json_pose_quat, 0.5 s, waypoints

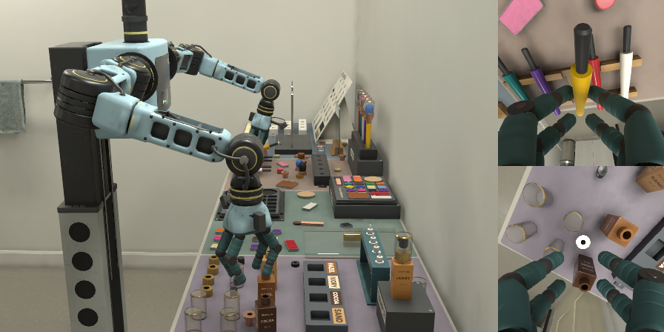R 352 -547 940, 1 -1 -100, 84 54 0, 36, tips 19 -26 131, 19 27 131, -19 27 131, -19 -27 131. L 344 538 905, -27 9 -96, -25 -97 -2, 12, tips 19 14 131, 19 -15 131, -19 -13 131, -19 13 130. Base. Camera 388 -1560 1424, -3 96 -27, 100 3 -2
{"right": {"position": [0.352, -0.547, 0.940], "rotation": [0.009, 0.481, 0.877, -0.002], "gripper": 0.036, "thumb": [0.019, -0.026, 0.131], "index": [0.019, 0.027, 0.131], "middle": [-0.019, 0.027, 0.131], "ring": [-0.019, -0.027, 0.131]}, "left": {"position": [0.344, 0.538, 0.905], "rotation": [0.026, -0.982, 0.125, 0.140], "gripper": 0.012, "thumb": [0.019, 0.014, 0.131], "index": [0.019, -0.015, 0.131], "middle": [-0.019, -0.013, 0.131], "ring": [-0.019, 0.013, 0.130]}, "base": [0.000, 0.000, 0.000]}

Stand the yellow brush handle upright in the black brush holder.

{"right": {"gripper": 0.037, "index": [0.019, 0.026, 0.131], "middle": [-0.019, 0.026, 0.131], "ring": [-0.019, -0.026, 0.131]}, "left": {"position": [0.423, 0.472, 0.939], "rotation": [-0.030, -0.951, 0.276, -0.133], "gripper": 0.010, "thumb": [0.019, 0.012, 0.131], "index": [0.019, -0.013, 0.130], "ring": [-0.019, 0.013, 0.131]}}
